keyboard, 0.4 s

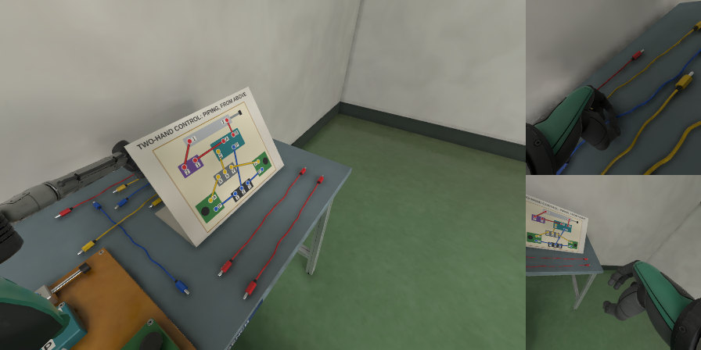R 419 194 190, -25 94 22, -23 -27 93, 31, tips 15 24 124, 23 70 125, 6 70 126, -10 40 66, -21 39 60. L -384 531 590, 14 98 11, 63 0 -78, 0, tips 17 -38 106, 19 -51 108, 6 -44 64, -10 -41 57, -21 -41 51. Base. Head 18 36. Camera 1335, -2 66 75, 100 3 0

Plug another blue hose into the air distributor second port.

R> x1 L> a2 r59 s8 i1 e3 thumb 0 3 1 index -1 -3 1 middle 0 0 2 ring 0 -1 1 little 0 0 1
